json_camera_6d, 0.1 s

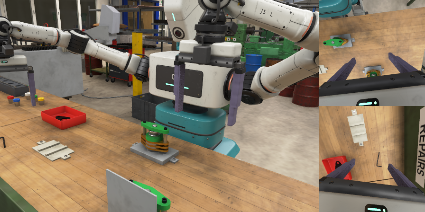R -510 -3 858, -3 95 31, -83 15 -53, 128. L 106 16 597, -2 95 32, 81 21 -55, 128. Base. Camera 418, 2 -95 -32
{"right": {"position": [-0.510, -0.003, 0.858], "rotation": [0.553, 0.274, -0.787, -0.833, 0.150, -0.533], "gripper": 0.128}, "left": {"position": [0.106, 0.016, 0.597], "rotation": [0.590, -0.247, 0.769, 0.807, 0.207, -0.553], "gripper": 0.128}, "base": [0.000, 0.000, 0.000]}

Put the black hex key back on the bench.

{"done": true}
